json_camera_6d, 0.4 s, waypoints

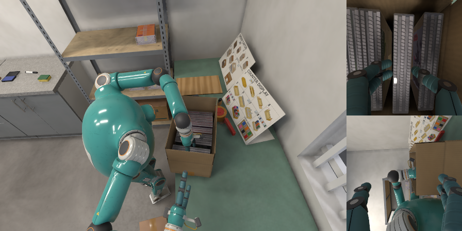R 46 251 661, 28 -76 58, 9 62 78, 126, tips 0 -75 146, 12 74 146, -12 74 147. L 94 181 926, 23 68 70, -21 74 -65, 37, tips 0 22 144, 12 -32 147, -12 -31 146. Base. Camera 1015, -9 -63 -78
{"right": {"position": [0.046, 0.251, 0.661], "rotation": [0.956, 0.168, -0.240, 0.085, 0.623, 0.778], "gripper": 0.126, "thumb": [0.000, -0.075, 0.146], "index": [0.012, 0.074, 0.146], "middle": [-0.012, 0.074, 0.147]}, "left": {"position": [0.094, 0.181, 0.926], "rotation": [0.951, -0.006, -0.308, -0.205, 0.735, -0.646], "gripper": 0.037, "thumb": [0.000, 0.022, 0.144], "index": [0.012, -0.032, 0.147], "middle": [-0.012, -0.031, 0.146]}, "base": [0.000, 0.000, 0.000]}

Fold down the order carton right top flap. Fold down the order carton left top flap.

{"right": {"position": [0.046, 0.251, 0.660], "rotation": [0.956, 0.168, -0.240, 0.086, 0.623, 0.778], "gripper": 0.126, "thumb": [0.000, -0.075, 0.146], "index": [0.012, 0.074, 0.147], "middle": [-0.012, 0.074, 0.147]}, "left": {"position": [0.090, 0.160, 0.900], "rotation": [0.951, -0.005, -0.309, -0.206, 0.734, -0.647], "gripper": 0.038, "thumb": [0.000, 0.028, 0.145], "index": [0.012, -0.030, 0.147], "middle": [-0.012, -0.028, 0.146]}, "base": [0.000, 0.000, 0.000]}
